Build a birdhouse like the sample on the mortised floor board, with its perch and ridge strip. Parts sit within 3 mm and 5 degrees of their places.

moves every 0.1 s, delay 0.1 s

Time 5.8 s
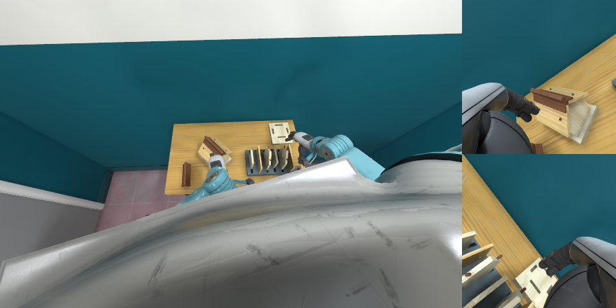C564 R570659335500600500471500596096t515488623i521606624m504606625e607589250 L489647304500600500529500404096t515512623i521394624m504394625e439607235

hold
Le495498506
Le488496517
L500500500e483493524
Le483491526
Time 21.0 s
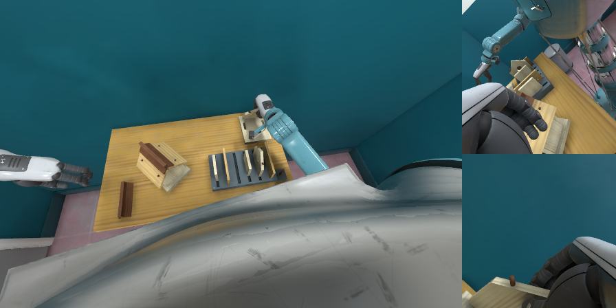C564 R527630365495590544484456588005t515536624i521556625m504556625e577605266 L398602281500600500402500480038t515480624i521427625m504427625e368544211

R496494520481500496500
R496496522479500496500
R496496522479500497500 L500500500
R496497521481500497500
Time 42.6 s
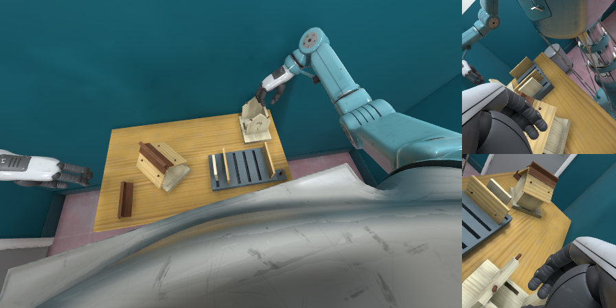C564 R535618365501600499401501483021t516529625i521565625m504565625e583580309 L398602281500600500402500480038t515480624i521427625m504427625e368544211

R469497464
R465504460500500501500
R463507458
R463507458
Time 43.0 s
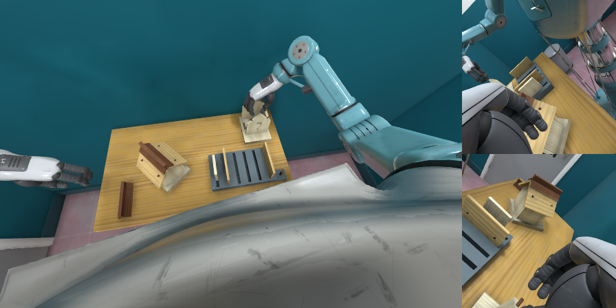C564 R523618352501600499401501483021t516529625i521565625m504565625e583585303 L398602281500600500402500480038t515480624i521427625m504427625e368544211

R464507458500500501500
R464507459
R463507458
R463507458500500500500
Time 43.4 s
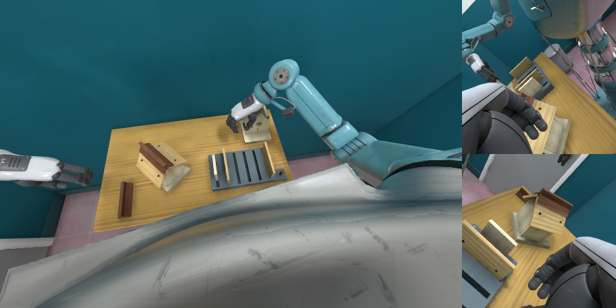C564 R506621332500600500401500483021t516529625i521565625m504565625e579594295 L398602281500600500402500480038t515480624i521427625m504427625e368544211

R464507458
R464507459e480516482
R467508462501500501500
R471511466
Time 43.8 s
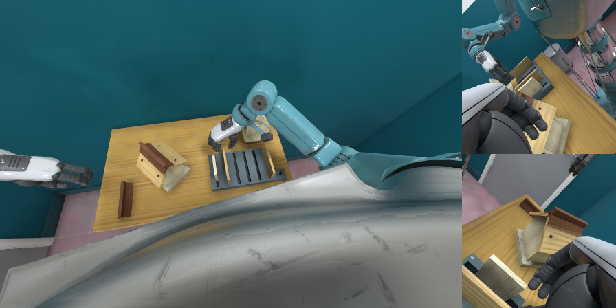C564 R492624317500600500401500483021t516529625i521565625m504565625e573598290 L398602281500600500402500480038t515480624i521427625m504427625e368544211

R480518476
R488524486
R496527495
R499527499
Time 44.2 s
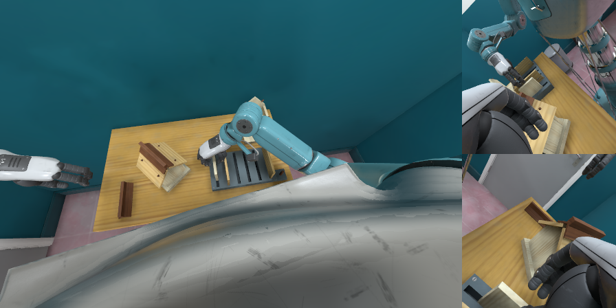C564 R485633308500600501401500483021t516529625i521565625m504565625e569603282 L398602281500600500402500480038t515480624i521427625m504427625e368544211

R500521500500501500500
R500515500
R500507500500500500500
hold
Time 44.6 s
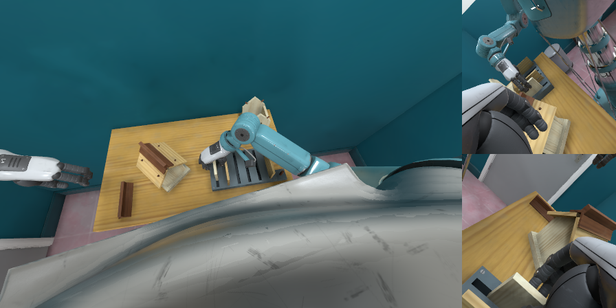C564 R485640308500600500401500484021t516529625i521565625m504565625e569603281 L398602281500600500402500480038t515480624i521427625m504427625e368544211

hold
R500500500t500504500i500497500m500497500
R500501500t500506500i500495500m500495500
Ri500495500
Rt499505500i500495500m500495500
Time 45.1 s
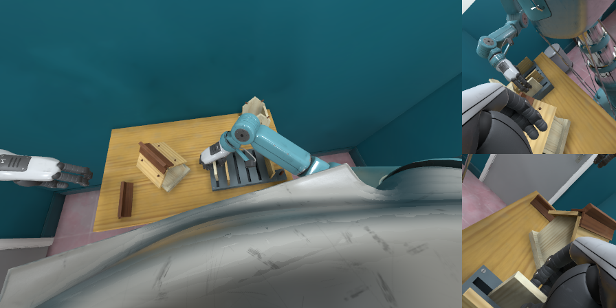C564 R485640308500600500401500484012t516534625i521561625m504561625e569603281 L398602281500600500402500480038t515480624i521427625m504427625e368544211

Rt499505500i500495500m500495500
R500499500t500505500i500495500m500495500
R500495500t500502500i500499500m500499500
R500489500t501508497i499496498m500499499
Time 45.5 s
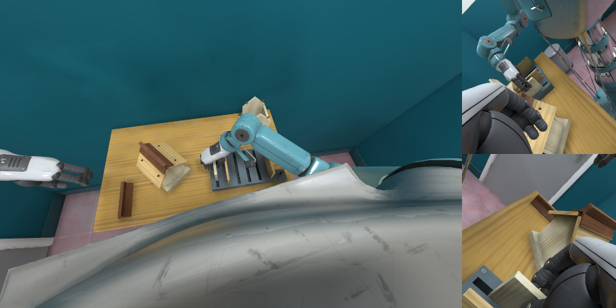C564 R485639308500600500401500484007t515535626i521558626m504558626e569603281 L398602281500600500402500480038t515480624i521427625m504427625e368544211

R500479500t501514495i499492497m501497498
R500469500t502517493i499490496m501495497
R500460501
R502455502i499488495m500493497e492495514
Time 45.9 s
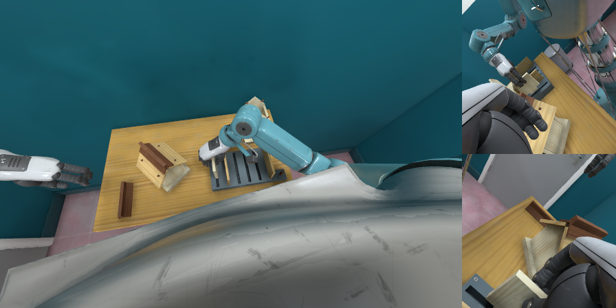C564 R485627308500600501401500484005t515538624i521558625m505558625e568602285 L398602281500600500402500480038t515480624i521427625m504427625e368544211

R507460509500501502500t501515495i500489496
R514469516499502504500m500494498
R524483527499504506500
R531494536499505507500
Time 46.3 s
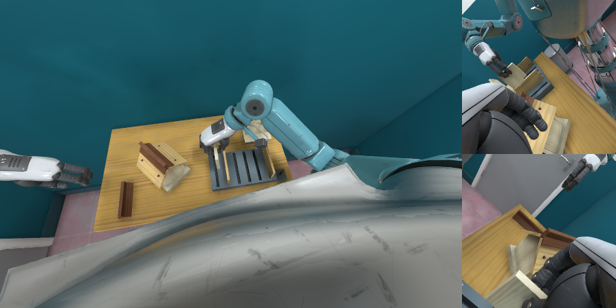C564 R491614315495600500401495487005t515537624i522557625m504558625e571599289 L398602281500600500402500480038t515480624i521427625m504427625e368544211

R535501540499506508500
R536502541499506509500e525495496
R535503542499506509500e519495497
R531504543500505508500
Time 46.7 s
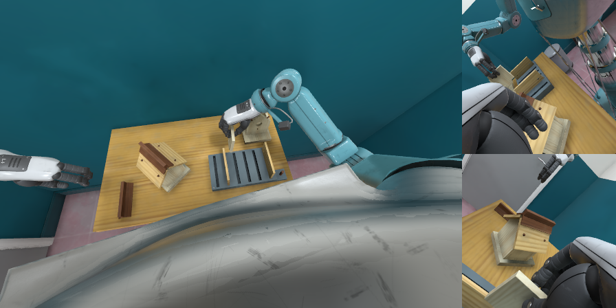C564 R503614329484599499402484494005t515537624i522557625m504558625e580597288 L398602281500600500402500480038t515480624i521427625m504427625e368544211

R522506544500504506500
R512508546500503504500
R502511548
R495514546
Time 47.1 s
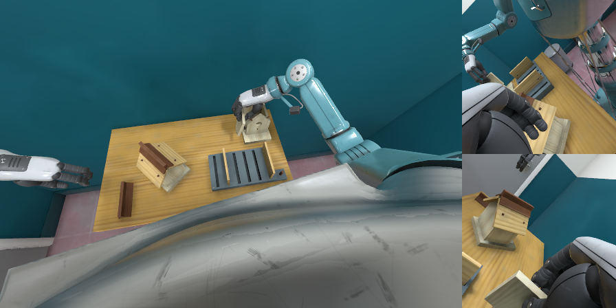C564 R511617348475597500403475500005t515537624i522557625m504558625e582594292 L398602281500600500402500480038t515480624i521427625m504427625e368544211

R495519537
R498523526
R502527514
R504528505
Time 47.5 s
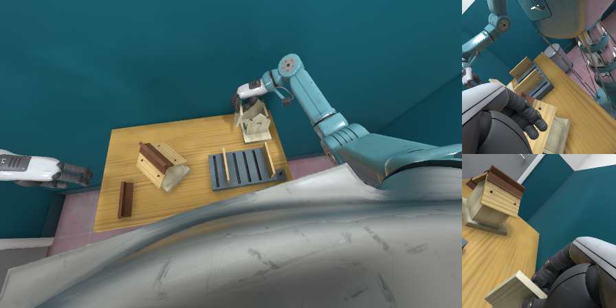C564 R510627363475597500403475499005t515537624i522557625m504558625e573591302 L398602281500600500402500480038t515480624i521427625m504427625e368544211

R504523501
R502516500
R501508500
hold
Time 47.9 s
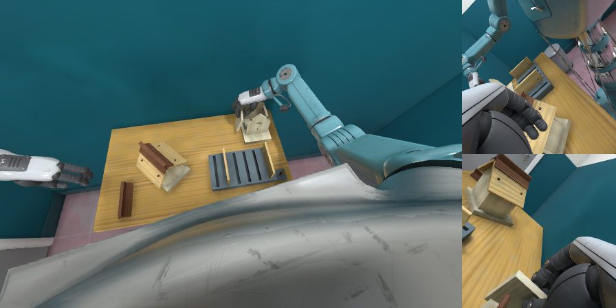C564 R511634363476597500403476500005t515537624i522557625m504558625e572591301 L398602281500600500402500480038t515480624i521427625m504427625e368544211

hold
hold
R502501501501501501500
R504502501502503503500
R506503502
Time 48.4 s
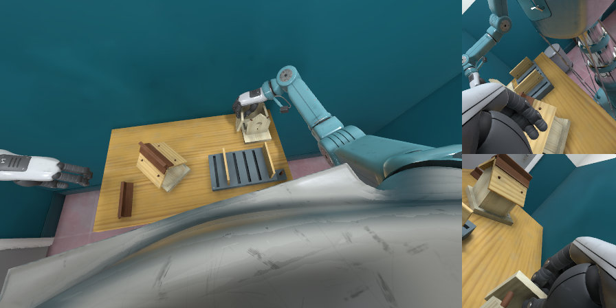C564 R512635363474597502403474501005t515537624i522557625m504558625e573592300 L398602281500600500402500480038t515480624i521427625m504427625e368544211

R507503503
R507502505500498501500
R506501504500496501500
R506500503500494500500
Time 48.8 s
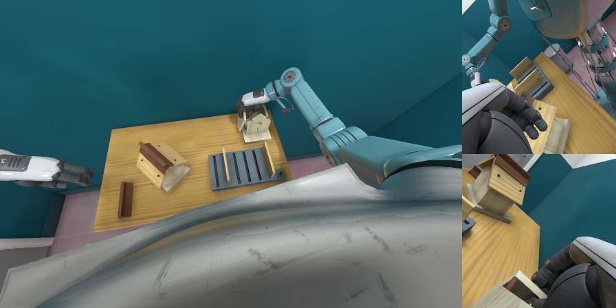C564 R514636365472596502404472499005t515537624i522557625m504558625e573591301 L398602281500600500402500480038t515480624i521427625m504427625e368544211

R507501502500492499500
R507501502500490499500t502516494
R507501502500491500500
R508501501500494500500m500493496
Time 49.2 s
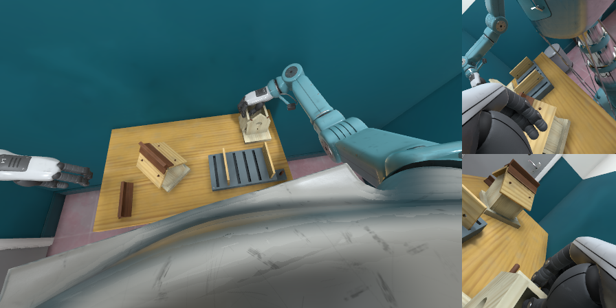C564 R517636365473596499405473487005t515537624i522557625m504558626e571588306 L398602281500600500402500480038t515480624i521427625m504427625e368544211

R509502500
R508502501
R507503501
R505503501500500499500
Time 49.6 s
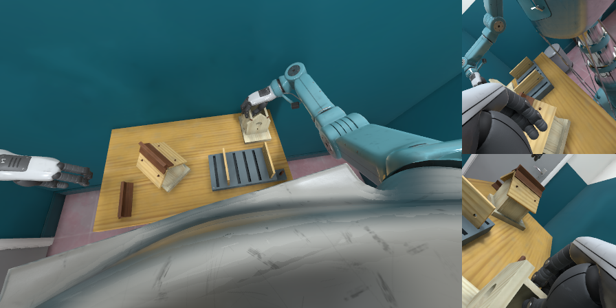C564 R520637366473596498405473485005t515537624i522557625m504557625e572587307 L398602281500600500402500480038t515480624i521427625m504427625e368544211

R503502500500500497500
R496501499501500492500
R490500498502500487500
R486500498503500485500
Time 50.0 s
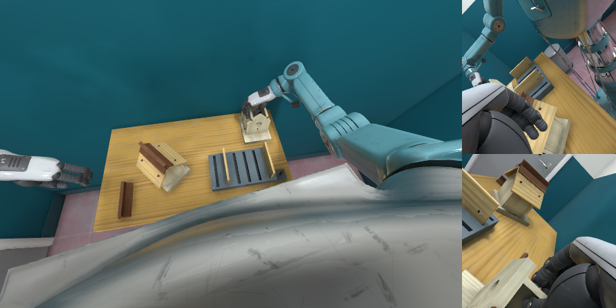C564 R520638366483599499403483485005t516537624i522557625m504557625e572587307 L398602281500600500402500480038t515480624i521427625m504427625e368544211

R487502498503500486500
R492505498502500491500
R497508499
R500510499
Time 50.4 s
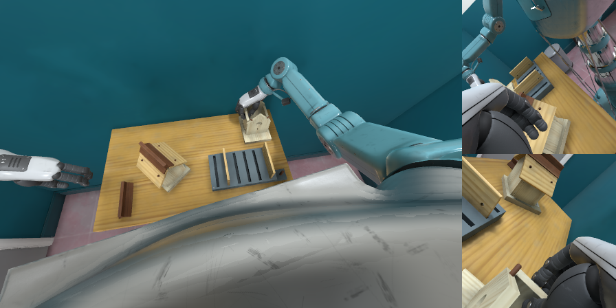C564 R516638365496600503401497484004t516537624i522557625m504557625e570586307 L398602281500600500402500480038t515480624i521427625m504427625e368544211

R501511499
R500507500m501495498
hold
hold
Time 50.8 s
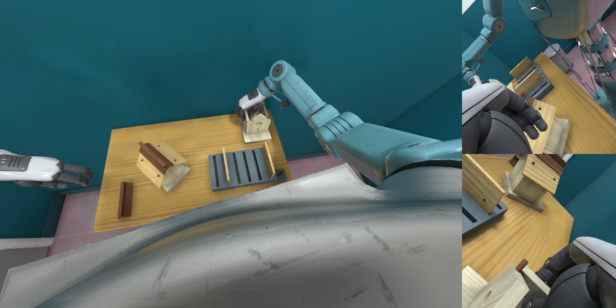C564 R516640365496600502401497484004t516537624i522557625m504557625e570587307 L398602281500600500402500480038t515480624i521427625m504427625e368544211

hold
R501499499
R502495500
R505493501499500504500
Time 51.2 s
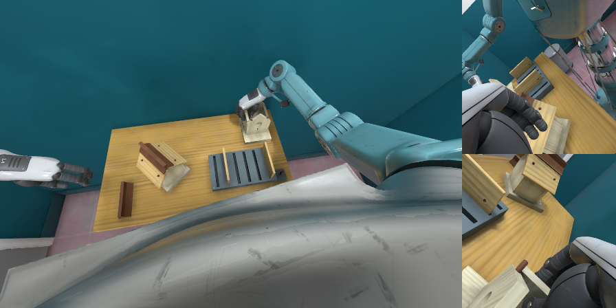C564 R517640365497600502401497484004t516538624i522556625m505557625e570587307 L398602281500600500402500480038t515480624i521427625m504427625e368544211

R508493502498500509500
R512497502497500513500
R513499502497500516500
R508499501498500513500
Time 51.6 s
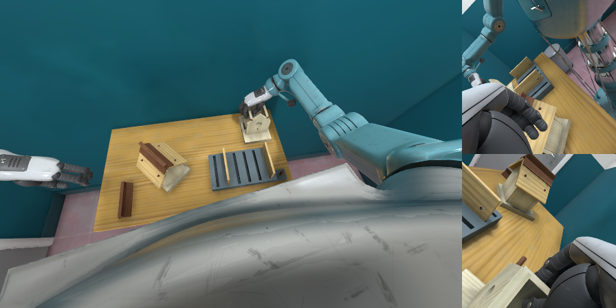C564 R520638366480598499403480485005t516537624i522557625m505557625e572587307 L398602281500600500402500480038t515480624i521427625m504427625e368544211

R500497500499500508500
R492496500
R488496499500502501500
R487498498500508500500
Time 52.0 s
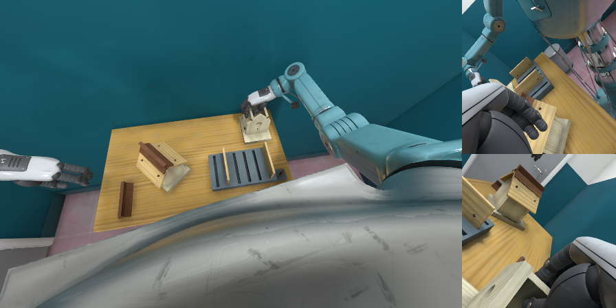C564 R518636365473596498405473486005t516537624i522557625m505557625e571587306 L398602281500600500402500480038t515480624i521427625m504427625e368544211

R488499497500513500500
R488498495500512500500
R488497495500508500500
R490497495
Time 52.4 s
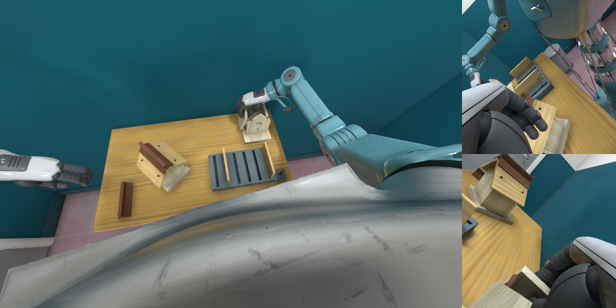C564 R513636364473596502404473500005t516537624i522557625m505557625e573591301 L398602281500600500402500480038t515480624i521427625m504427625e368544211

R492498496
R496499497
hold
R500500500
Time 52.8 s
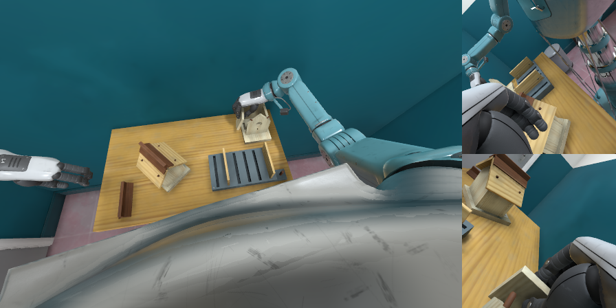C564 R511635363473596502404473501005t516537624i522557625m505557625e573593299 L398602281500600500402500480038t515480624i521427625m504427625e368544211

hold
hold
R500497500
R500495500
R499496500
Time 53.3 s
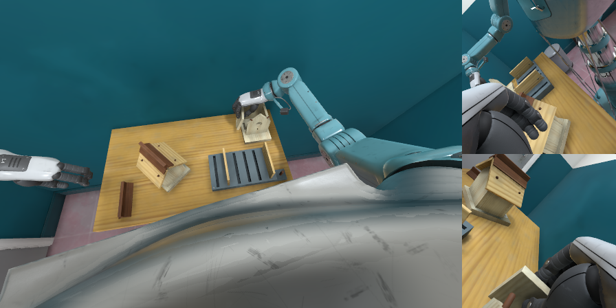C564 R511634363473596502404473501005t516537624i522557625m505557625e573593299 L398602281500600500402500480038t515480624i521427625m504427625e368544211

R498499500500499501500
R498505500
R498511500499499501500
R499511500
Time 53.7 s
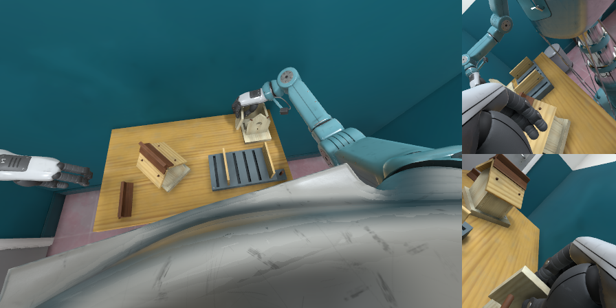C564 R510635363472596502404472500005t516537624i522557625m505557625e572592300 L398602281500600500402500480038t515480624i521427625m504427625e368544211

R500507500
R500504500
hold
R500500500
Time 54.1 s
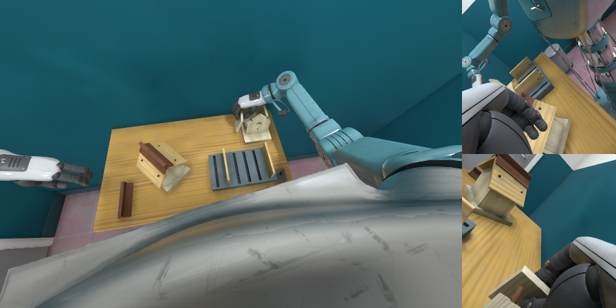C564 R510638363472596501404472500005t516537624i522557625m505557625e571593300 L398602281500600500402500480038t515480624i521427625m504427625e368544211

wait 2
R502500501
R505501503
R507502504501499500500
R507502504t503516495
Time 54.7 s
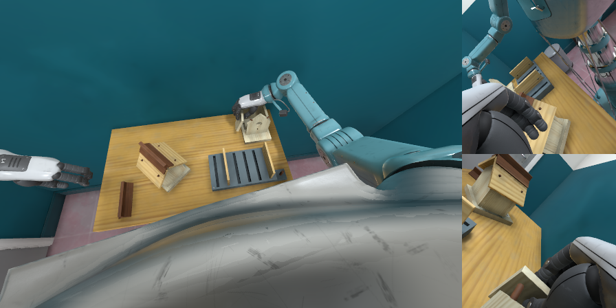C564 R511638363472596501404472500005t516537624i522557625m505557625e571592300 L398602281500600500402500480038t515480624i521427625m504427625e368544211

R507502504500497500500
R507501504500495499500
R507500503500492500500
R507500501500490500500
